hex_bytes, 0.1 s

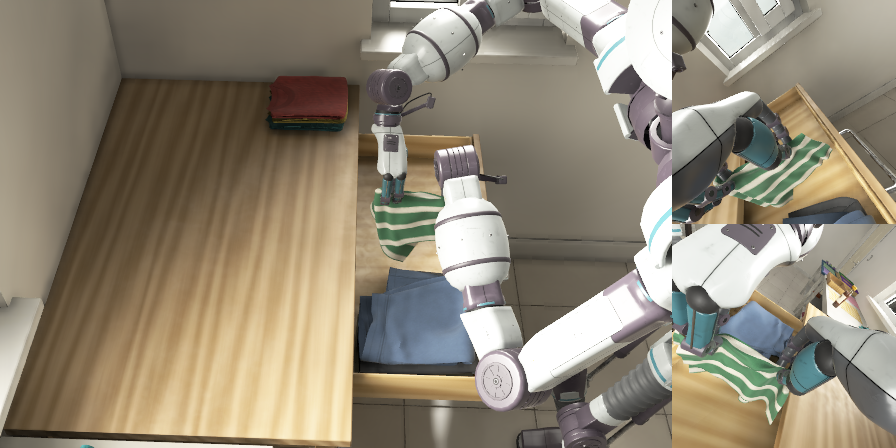R 145 1387 1369, 0 100 0, -5 0 -100, 0, tips 23 52 151, 31 72 154, 5 71 153. L 287 1389 1362, 1 100 5, -4 5 -100, 0, tips 24 -53 151, 31 -71 155, 6 -68 153. Base. Camera 1618, 1 74 67, 100 -1 0

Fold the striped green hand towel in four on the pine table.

8007AD818825803800FFF8008008008008008008008008007FC7B282081F800802FFF800800800800800800800800800800800800
